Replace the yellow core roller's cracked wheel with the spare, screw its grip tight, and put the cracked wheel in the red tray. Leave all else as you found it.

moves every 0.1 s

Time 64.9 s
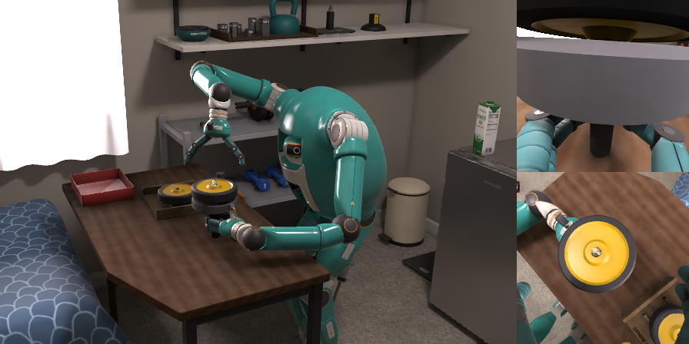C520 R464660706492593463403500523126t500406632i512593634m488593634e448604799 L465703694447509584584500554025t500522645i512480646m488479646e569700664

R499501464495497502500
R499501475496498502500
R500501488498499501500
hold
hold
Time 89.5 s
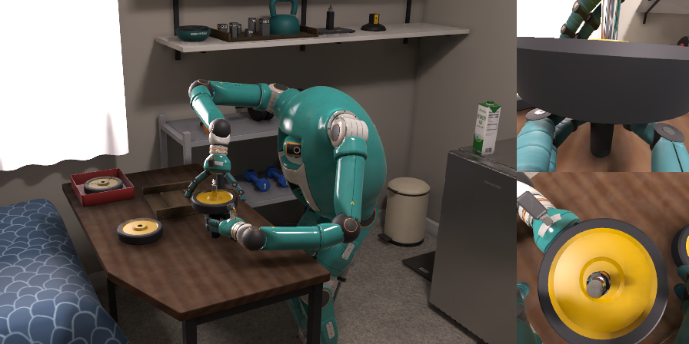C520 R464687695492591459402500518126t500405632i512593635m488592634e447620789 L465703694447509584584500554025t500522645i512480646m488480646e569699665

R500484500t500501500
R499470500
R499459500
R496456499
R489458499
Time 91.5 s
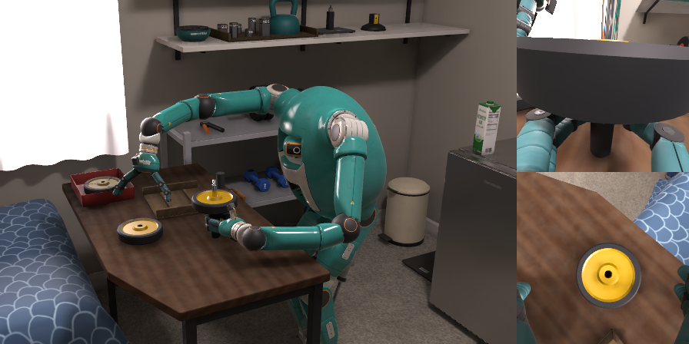C520 R404688694487591460405500531126t500406632i512593634m488592634e448632783 L465703694447509584584500554025t500522645i512480646m488480646e569699664

R491534499500505500500
R494522499499504500500
R497510500
hold
hold
hold
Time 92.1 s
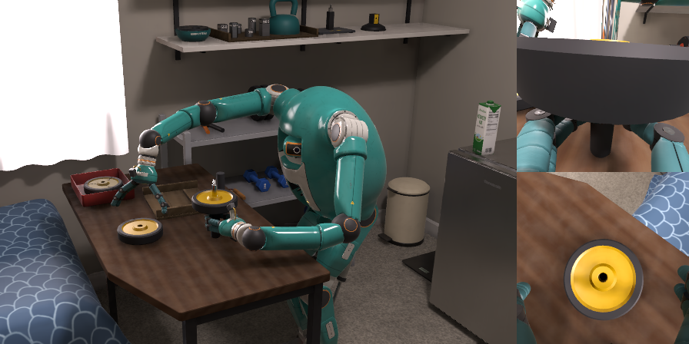C520 R401696694485591460406500535126t500406632i512593634m488592634e450638781 L465703694447509584584500554025t500522645i512480646m488480646e569699664

R500508499
R501517499
R501524499
R500526499t500502502i500497502m500498502
R501527500t500501501i500498501
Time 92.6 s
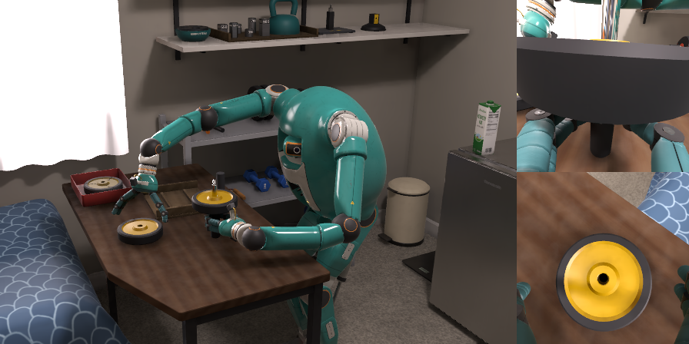C520 R401704694485591460406500535126t500406632i512593634m488592634e451643779 L465703694447509584584500554025t500522645i512480646m488480646e569699664

R501524500t500506504i500494503m500493504
R500520500t500505504i500494504m500493505
R500515499t500510508i500489508m500488508
R500507500t500509507i500491507m500490507
Rt500511507i500490507m500489507
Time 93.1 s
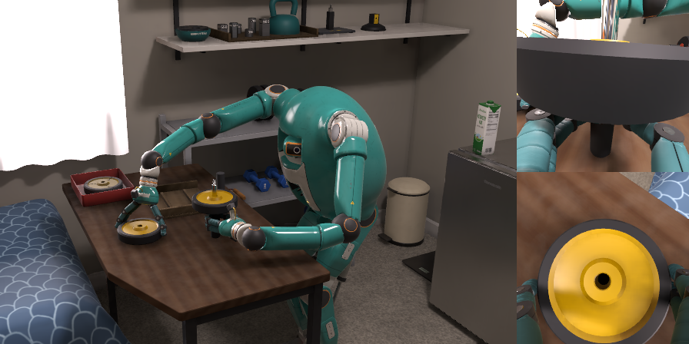C520 R402715694485591460406500535126t500414639i512584640m488583641e454649777 L465703694447509584584500554025t500522645i512480646m488480646e569699664

R500500500t500504502i500498501m500498501
Rt500506503i500497501m500496502
Rt500507503i500496501m500495502
R500499500t500511505i500492503m500491504
R499491500t500511505i500491504m500490504
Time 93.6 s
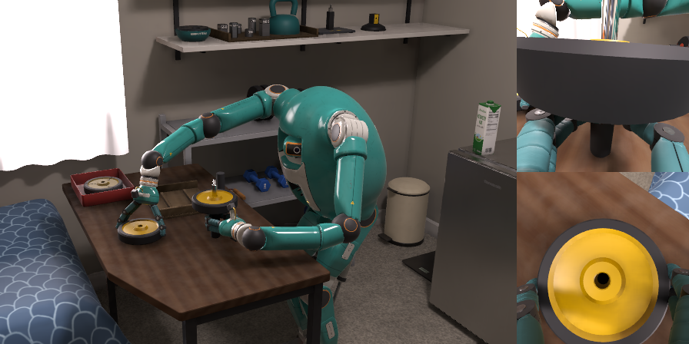C520 R402715694485591460406500535126t500417641i512582642m488582642e454648777 L465703694447509584584500554025t500522645i512480646m488480646e569699664

R499481499t500511505i500491504m500489504
R499469499500500500500t500512505i500490504m500489504
R500462500t500513505i500490504
R500458500t500514506i500489504
R500456500t500515507i500489505m500489505
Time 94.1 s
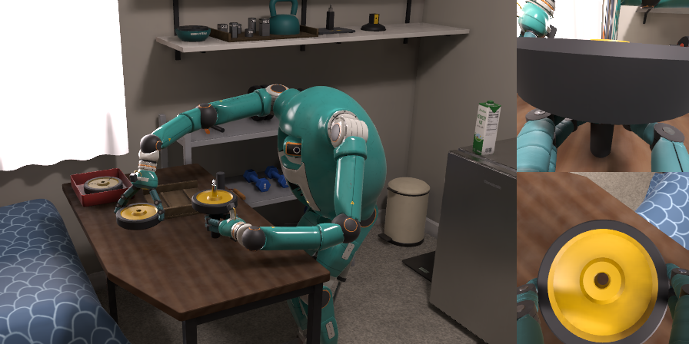C520 R402698694485591461406499535126t500418641i512581643m488580643e450639780 L465703694447509584584500554025t500522645i512480646m488480646e569699664

R501456499
R504457499500499500500t500517507i500487505m500487506
R512460500500498500500e496473508
R520462500500497500500t500518507i500485506m500484506
R530465501500495500500t500519507i500485506
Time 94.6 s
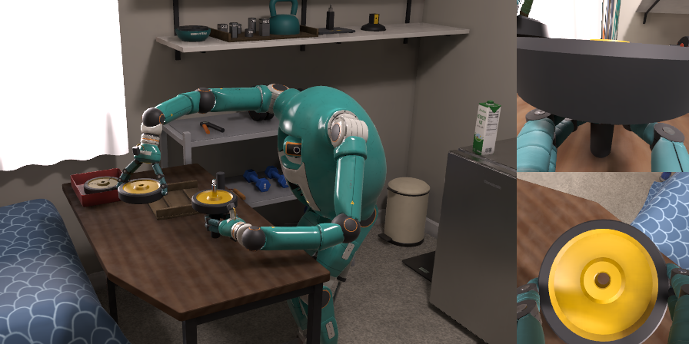C520 R407675693485590460405499533126t500418642i512581643m488580643e448625784 L465703694447509584584500554025t500522645i512480646m488480646e569699665

R538469501500494499500t500520507i500484506m500483506
R542470501499493499500t500521507i500483506m500483506
R544472500499493499500t500522507i500482506m500482506
R546476500500494499500t500523508m500481507
R548482500500496500500
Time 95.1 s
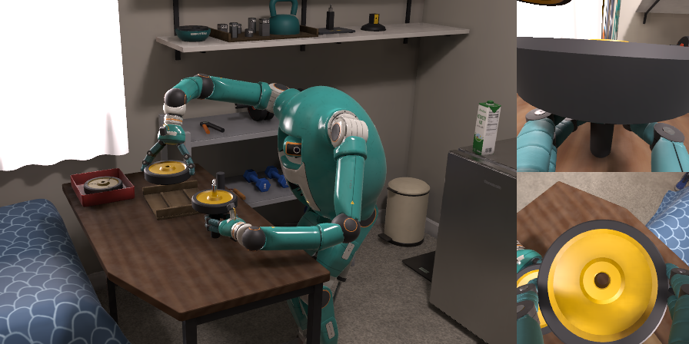C520 R430660694491590458402500521126t500418641i512580643m488579643e447614792 L465703694447509584584500554025t500522645i512480646m488480646e569699665

R550491501500497500500t500525509i500481507m500480507
R551497501t500526509i500480507
R549501501t500527509i500479507m500479507
R546502501t500528509i500478507m500478507e505490496 Lt500475489m500519492
R538503501e505491496
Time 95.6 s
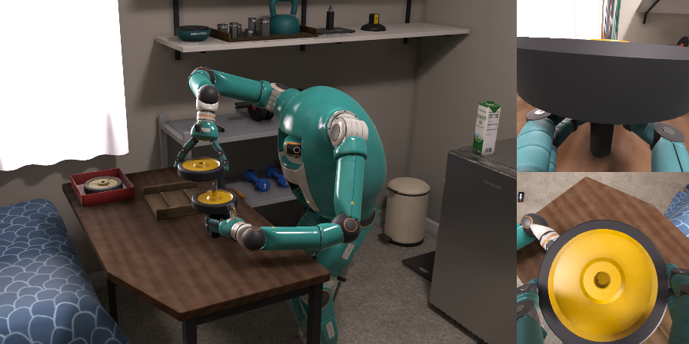C520 R456659694491590457402499519126t500418641i512580643m488579643e448608793 L465703694447509584584500554025t500522645i512480646m488480646e569699665

R528501500e505492495
R515501500
hold
R500500500
hold
R500500500
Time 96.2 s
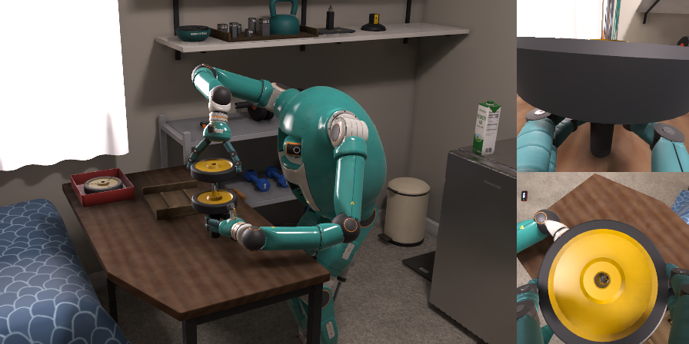C520 R464659694491590457402500519126t500418642i512580643m488579643e450606791 L465703694447509584584500554025t500522645i512480646m488480646e569699665

R500503501
R500506502499500500500
R500510502
R500512502499500501500
R500513501
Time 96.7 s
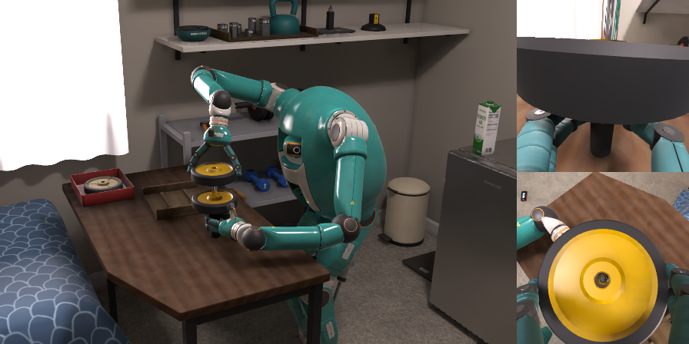C520 R464663695491590456402500519126t500418642i512580643m488579643e449608792 L465703694447509584584500554025t500522645i512480646m488480646e569699665

R499514500
R500516500
R500518500
R500519500
R500519500t500521508i500484506m500483506
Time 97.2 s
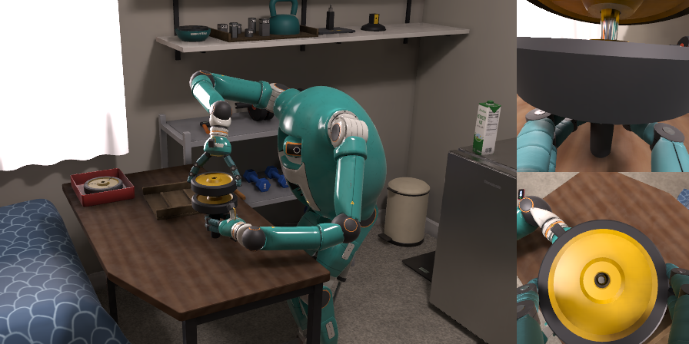C520 R464673695491589456402499519126t500418642i512580643m488579643e447612791 L465703694447509584584500554025t500522645i512480646m488480646e569699664

R500514500t500507503i500495502m500494502
R500510501t500499500i500501500m500501500
Rt500498499i500502499m500502499
Rt500497498i500503498m500503498
R500500500t500497497i500504497m500503497
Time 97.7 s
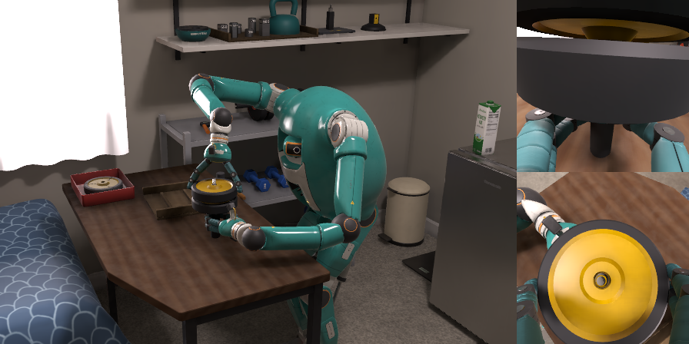C520 R464677695491589456402499519126t500415640i512583642m488582642e447615791 L465703694447509584584500554025t500522645i512480646m488480646e569699664

Rt500489491i500511492m500512491
R500499500t500491493m500510493
R500490500i500507495
R500479500t500498499
R499471503501498500500
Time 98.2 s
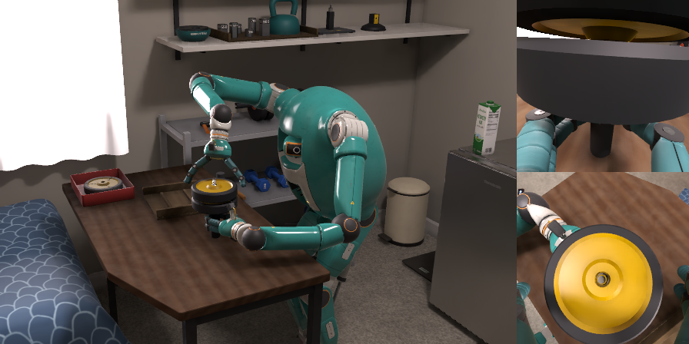C520 R464673695491589456402499519126t500406632i512593635m488592634e447612791 L465703694447509584584500554025t500522645i512480646m488480646e569699665

R499469506503496500500t500503503i500497502m500497503
R499474512505493500500t500512509i500489508m500488509
R499483518507490501500t500514510i500489508
R499492522509487502500t500515509i500487508m500487508
R500498525511485501500t500514506i500486507m500486506e499494509
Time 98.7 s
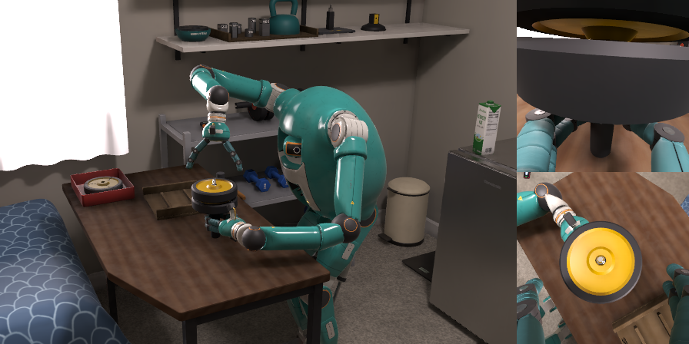C520 R464662701495593463400497506126t500416641i512584641m488583642e447607796 L465703694447509584584500554025t500522645i512480646m488480646e569699665

R500500527511484501500t500511504i500487505m500487504
R499500527511484501500t500507502i500489503m500490502
R499502527511485501500i500489501m500488501
R500501526511485502500t500503500i500488500m500488500
R500501527511485502500t500505500i500489500m500488500
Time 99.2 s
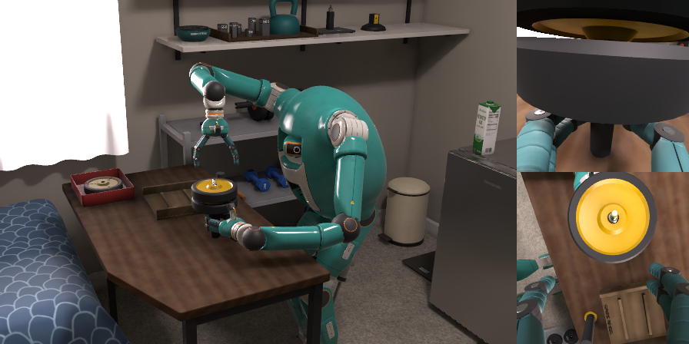C520 R464662716501598482403496477119t500429646i512566647m488564647e446606800 L465703694447509584584500554025t500522645i512480646m488480646e569699665

R500501529511485501500t500510500i500489500m500489500
R500503532509488501500t500510500i500489500m500488500
R499504537507490501500t500509500i500489500m500488500
R499506543505494501500t500508499i500489500m500495500e494498532
R500508548503497500500t500508499i500495500m500495500e495497540
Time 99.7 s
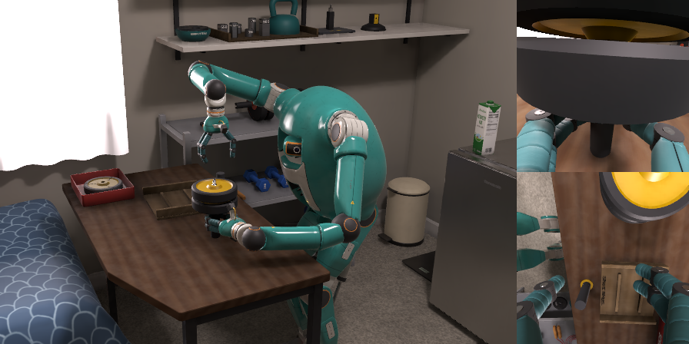C520 R464663735500600498411499454089t500442646i512549647m488547647e444605810 L465703694447509584584500554025t500522645i512480646m488480646e569699665

R500508552t500509500i500496500m500497500
R500508552t500509500i500498500
R500509551t500501500i500497500m500497500
R500508547t500508500i500490499m500490499
R500507540t500503500i500499500m500499500
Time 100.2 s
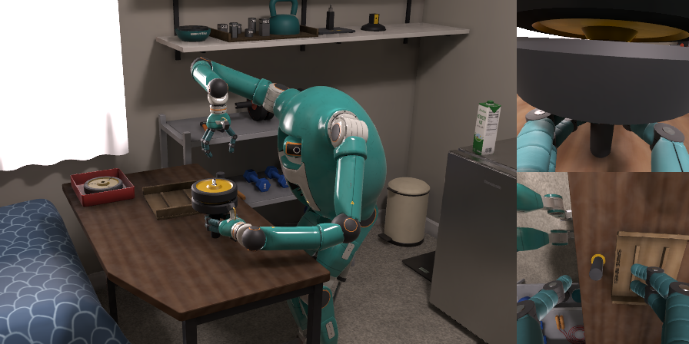C520 R464668765500600499412500453073t500452646i512542647m488541646e444607838 L465703694447509584584500554025t500522645i512480646m488480646e569699664

R500505531t500501500
R500503516t500501500e505499516
R500501505
hold
Rm500501500
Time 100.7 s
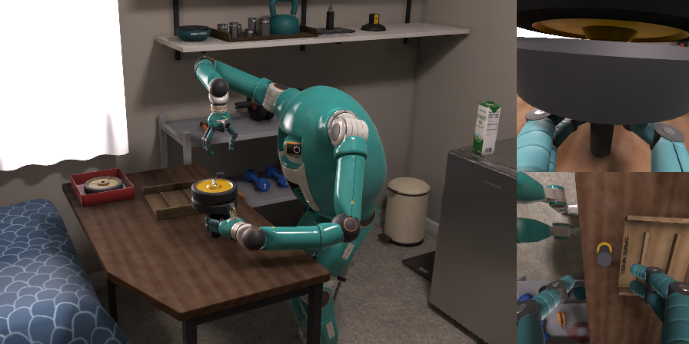C520 R464670774500600500412500453069t500456646i512542647m488542647e447607847 L465703694447509584584500554025t500522645i512480646m488480646e569699665

R499501499t500503500i500497500m500497500
R499509500500498500500t500511500i500489500m500489500
R500520500500496500500t500502500i500499500m500499500
R500530500500495500500t500510498i500492499m500492499
R499537500500493500500t500505500i500495500m500495500
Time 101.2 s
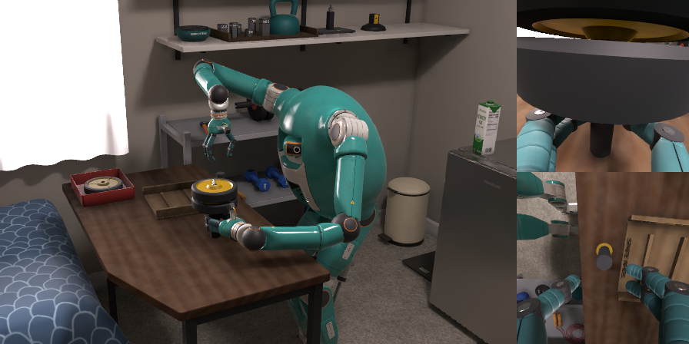C520 R464678774500600500414500449058t500462646i512537647m488537647e445611845 L465703694447509584584500554025t500522645i512480646m488480646e569699665

R500539500500492500500t500505500i500495500m500495500e494516494
R500538500500492500500t500503500i500497500
R500536500499493501500t500513497i500490498m500491498
R500535501499493500500t500503500i500497500m500497500
R500532501500493500500t500498500i500501500m500500501
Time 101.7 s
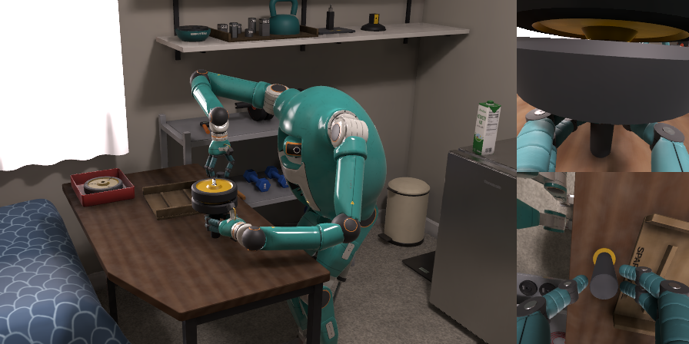C520 R464698774500600500422500437036t500474644i512527646m488528646e442621843 L465703694447509584584500554025t500522645i512480646m488480646e569699665

R500530500500494500500t500500502i500499501m500499501
R500525500499495500500t500510501i500489501m500490501
R500518500499496500500t500511501m500488500
R500510500t500510500i500488500m500488500
Rt500506498i500495498m500495498
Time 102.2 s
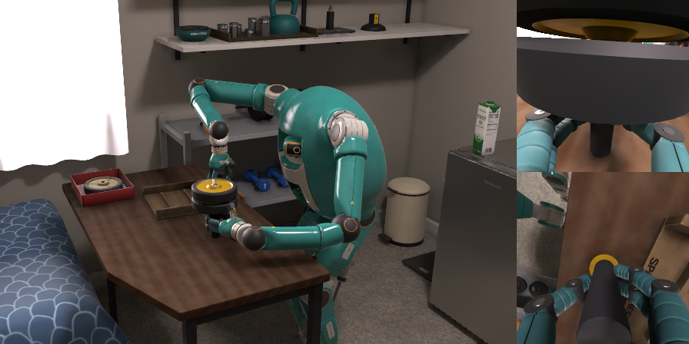C520 R464710774500600500428500430025t500479646i512521648m488520647e440629841 L465703694447509584584500554025t500522645i512480646m488480646e569699665

Rt500514494i500490496m500492496
Rt500522489i500485493m500486493
R500500500i500484493m500485494
R500491500500498500500t500523489i500482493m500483494e501491499
R500479500500495501500i500481493
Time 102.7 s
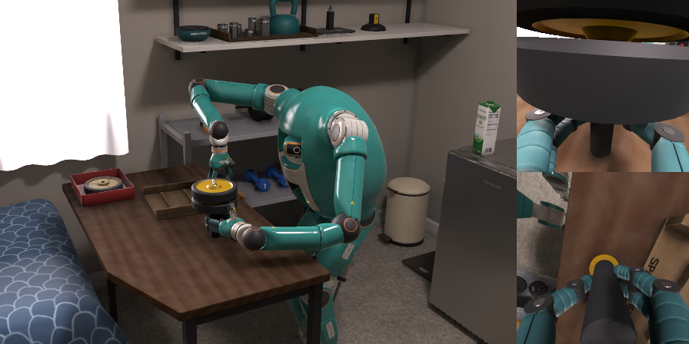C520 R464709774500600500429500430022t500481644i512521646m488520646e441627841 L465703694447509584584500554025t500522645i512480646m488480646e569699665

R500467498500493501500
R500459495501492500500
R500457488501492500500
R500459480500492500500
R500463470500492500500e499481475
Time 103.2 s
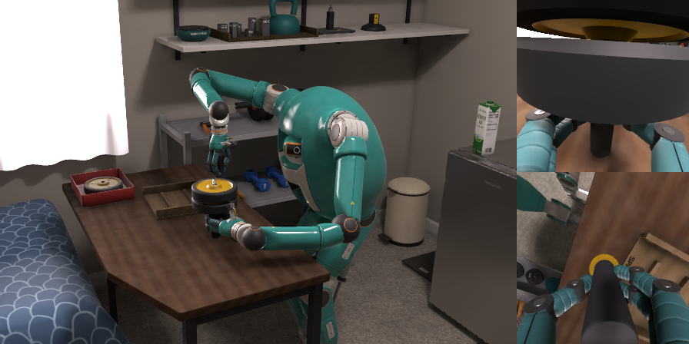C520 R464690770499600500438500421022t500481644i512521646m488520646e442616839 L465703694447509584584500554025t500522645i512480646m488480646e569699664

R500466463500492500500e499483465
R500468459500492500500e500485462
R500469459500493499500
R500468458500493500500
R501469458500492500500
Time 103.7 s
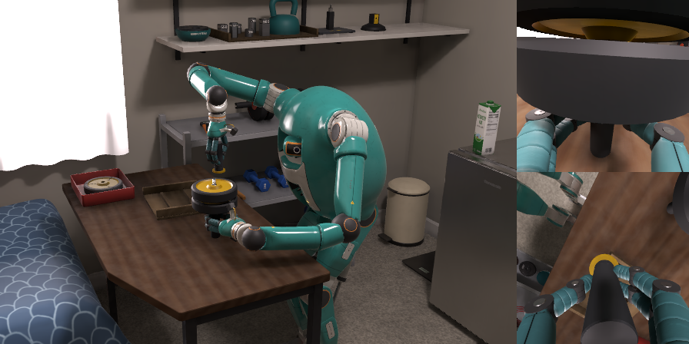C520 R464670747500600501452500412022t500481644i512521646m488520646e442608818 L465703694447509584584500554025t500522645i512480646m488480646e569699665

R501470458500492500500
R500472457499492500500
R500478455499492500500e513491460
R500485453500491500500e516494456
R500492451500491501500e518499456
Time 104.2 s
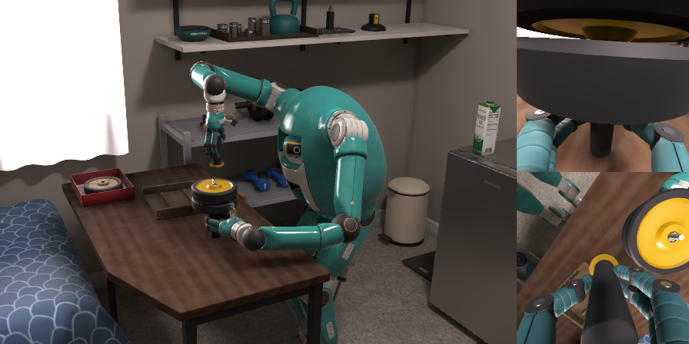C520 R464656723500600501467501406022t500481644i512521646m488520646e449604796 L465703694447509584584500554025t500522645i512480646m488480646e569699665

R500499449499490501500
R500502451499490500500
R499503453499491500500
R499503461499493501500
R500503471499494501500i500480492
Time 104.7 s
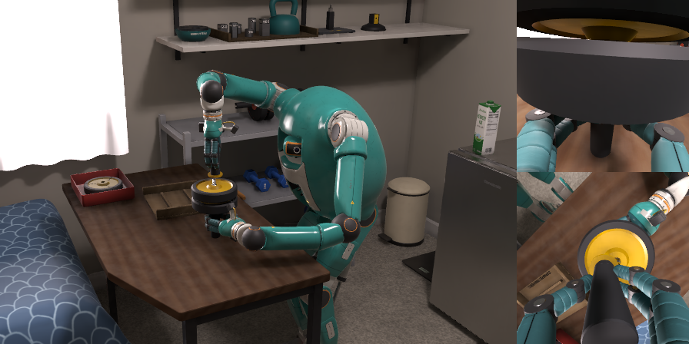C520 R464657698500600501483502401022t500481644i512521646m488520646e461608771 L465703694447509584584500554025t500522645i512480646m488480646e569699665

R499501484
R499500494
hold
hold
hold
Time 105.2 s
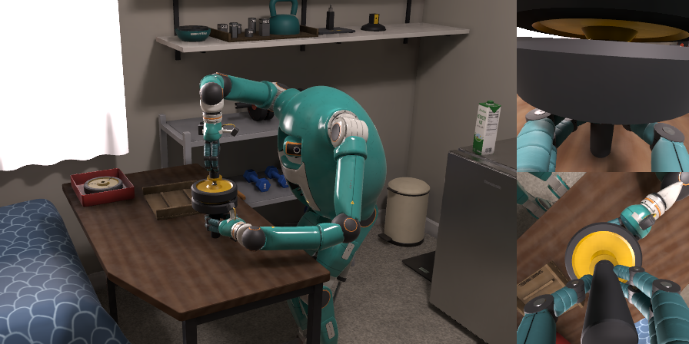C520 R464657694500600501486501401022t500481644i512521646m488520646e465609768 L465703694447509584584500554025t500522645i512480646m488480646e569699665

R499501501
R499502501
R499502501
R500504501
R500505500
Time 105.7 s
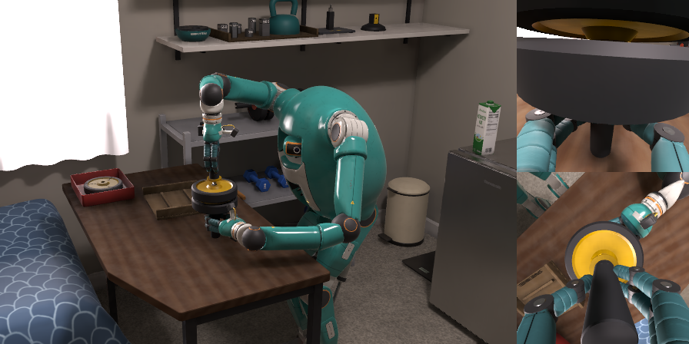C520 R464658694500600501486500401022t500481644i512521646m488520646e464609768 L465703694447509584584500554025t500522645i512480646m488480646e569699665

R499506500
R500506500
R500506500
R500504500500502500500
R500502500500513500500
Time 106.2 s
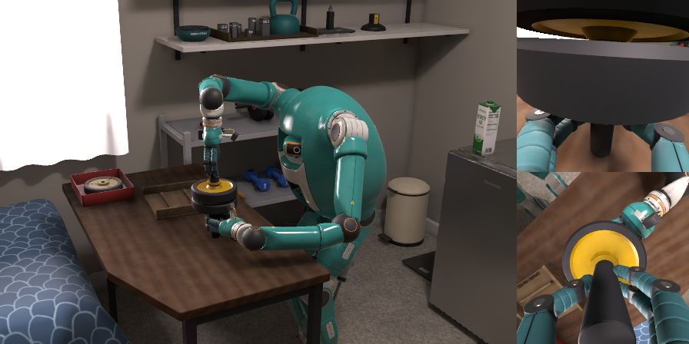C520 R464661694500600500485500401022t500481644i512521646m488520646e463611768 L465703694447509584584500554025t500522645i512480646m488480646e569699665

R500502500500526500500
R499502500501539500500
R499502500501548500500
R500502500501553500500
R500502500501554500500e503492500
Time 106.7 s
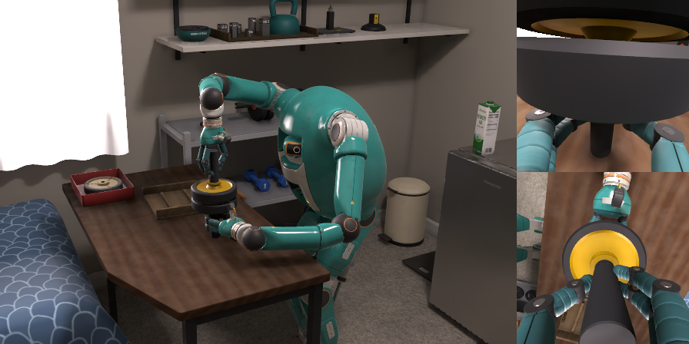C520 R464661694500600500429500429022t500481644i512521646m488520646e463609769 L465703694447509584584500554025t500522645i512480646m488480646e569699665

R499502500501553500500
R499502500501554500500
R499502500501554500500
R499502500501554500500
R500502500501553500500
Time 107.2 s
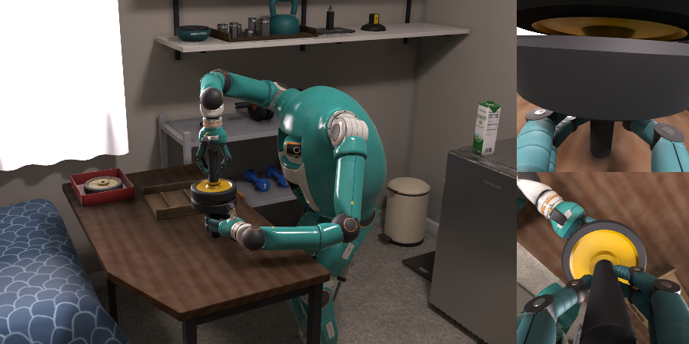C520 R464661694500600500405500530022t500481644i512521646m488520646e465606769 L465703694447509584584500554025t500522645i512480646m488479646e569699665

R500503500501554500500
R499503500501553500500
R499502500501553500500
R500503501501554500500e504491499
R500503501501554500500
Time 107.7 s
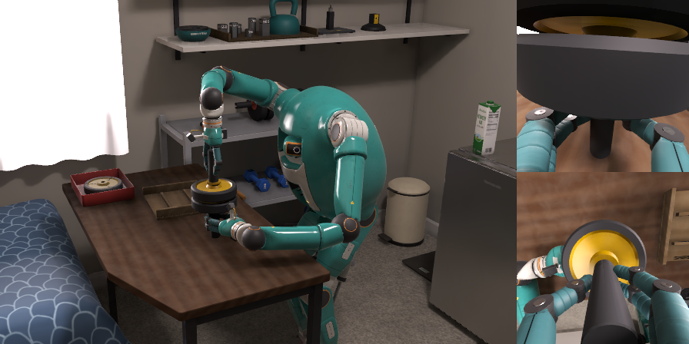C520 R464661694500600500473500596022t500481644i512521646m488520646e466602769 L465703694447509584584500553025t500522645i512480646m488479646e569699665

R499503500501553500500
R499503500501554500500
R500503500502554500500
R500503501502553500500
R500503500501553500500
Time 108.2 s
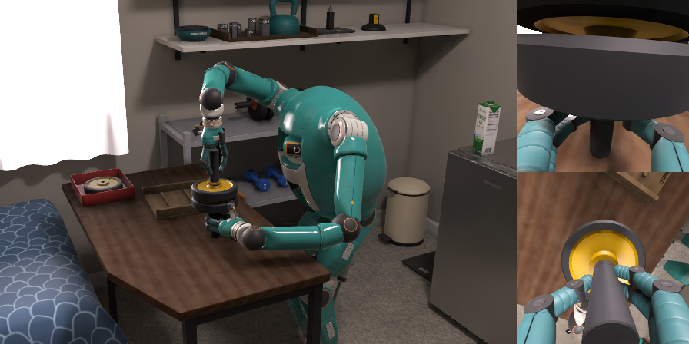C520 R464661694499600500566500575022t500481644i512521646m488520646e469599768 L465703694447509584585500553025t500522645i512480646m488479646e569699665

R500503500501554500500
R501503501501554500500e508491497
R501503501501554500500
R501503500501553500500
R500503500501553500500
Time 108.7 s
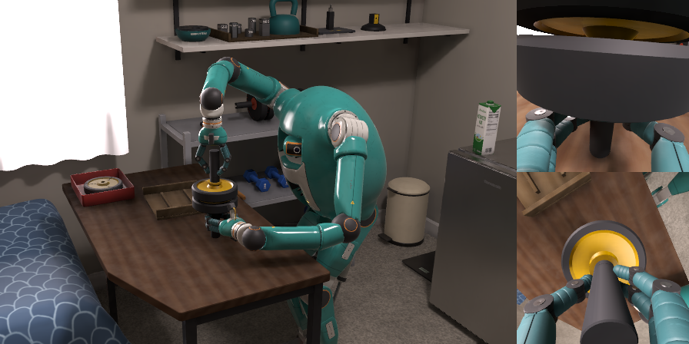C520 R464661694499600500599501486022t500481644i512521646m488520646e473595768 L466703694447509584585500553025t500522645i512480646m488479646e569699665

R500503500501553500500
R500503500501552500500
R500503500501548500500
R500503500501541500500
R501503501501525500500
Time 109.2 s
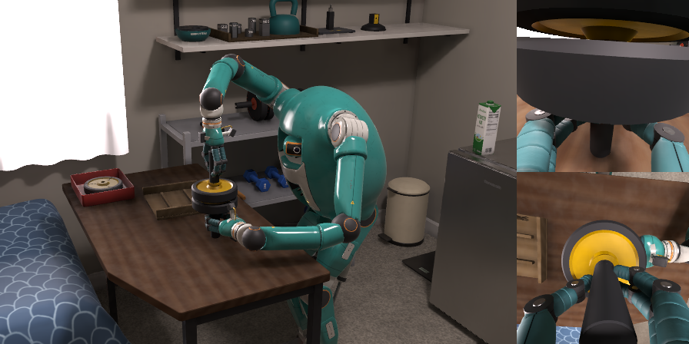C520 R464661694500600500550500414022t500481644i512521646m488520646e476592767 L465703694447509584584500554025t500522645i512480646m488479646e569699665

hold
R500502500 Lm500519493
hold
hold
R500500500500500500500
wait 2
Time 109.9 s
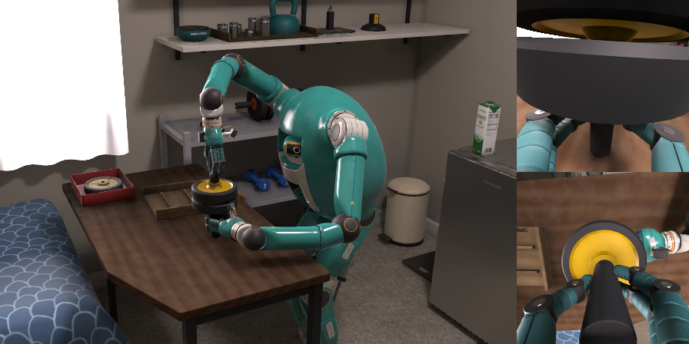C520 R464661694500600500544500410022t500481644i512521646m488520646e477592767 L465703694447509584584500554025t500522645i512480646m488479646e569699665

hold
R500501500500496500500t500519492i500483494m500485495
R501503501500492500500t500508497i500493498m500494498
R501503501500487500500t500499500i500501500m500501500
R500503500501482500500t500498500i500502500m500502500
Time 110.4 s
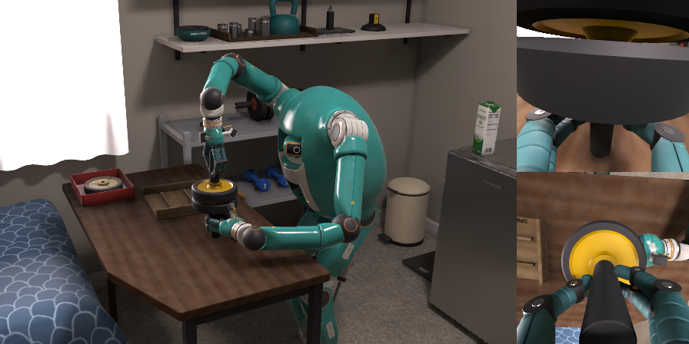C520 R464661694499600500557500418025t500480645i512522646m488521646e476592767 L465703694447509584584500554025t500522645i512480646m488479646e569699665

R500503500501473500500t500497500i500503500m500503500
R500502500500464500500t500497500i500503500m500504500
R500500500499455499500t500494500i500504500m500505500
R500500500499450499500i500503500m500505500
R500500500500448500500m500502500
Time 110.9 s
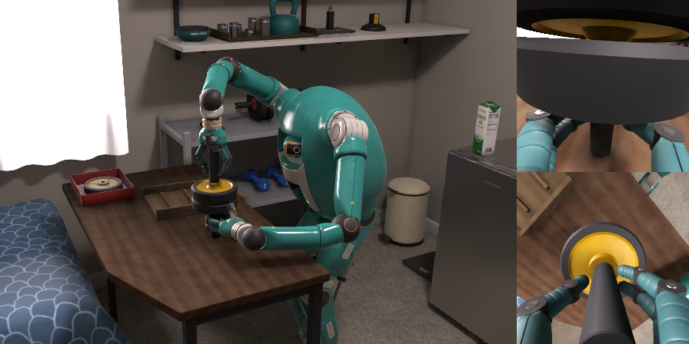C520 R464662694500600500598500481036t500473645i512526646m488527646e472595768 L465703694446509584584500554025t500522645i512480646m488479646e569699665

R500500500500447500500t500498500
R500500499499447500500
R500501500499448500500t500499500
R500501500500448500500t500500501e496506501
R499500500500447500500
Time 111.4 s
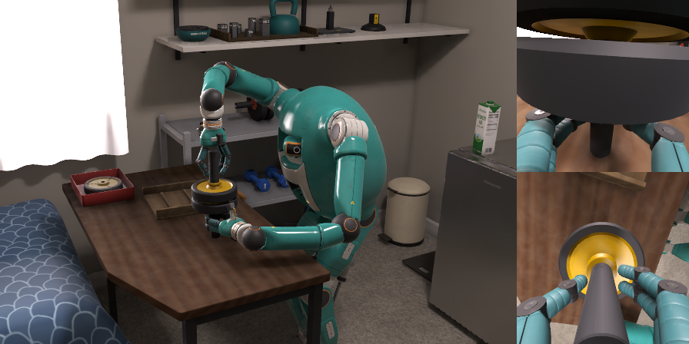C520 R464662694499600501576500565038t500472645i512527646m488527646e469599768 L465703694447509584584500554025t500522645i512480646m488479646e569699665

R500500500499447499500
R500500500499447499500
R500500500500447500500
R500500500500447500500
R500500500499447500500e497504499
